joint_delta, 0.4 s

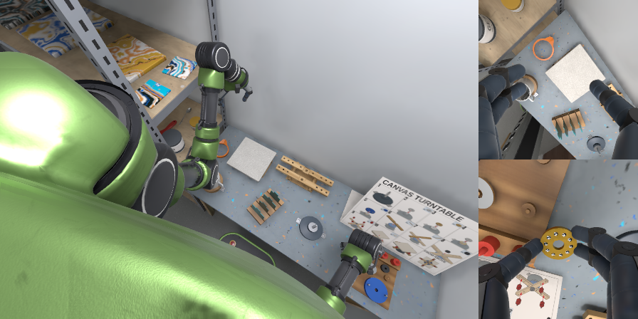R joints 13 -17 103 -34 -63 -119, 370 -343 80, 0 0 -100, -44 90 0, 32, tips 0 -26 145, 12 23 147, -12 24 147. L joints 20 20 120 31 -110 129, 545 351 410, 11 17 -98, 71 -71 -4, 74, tips 0 46 145, 12 -45 147, -12 -45 147. Torso joints 843. Base. Camera 87 34 979, 39 25 -89, 53 -85 0

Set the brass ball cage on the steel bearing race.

R275502564463326628485t500510497i500492498m500490497 L500500499500500500501t500500500i500500500m500500500 B500500500
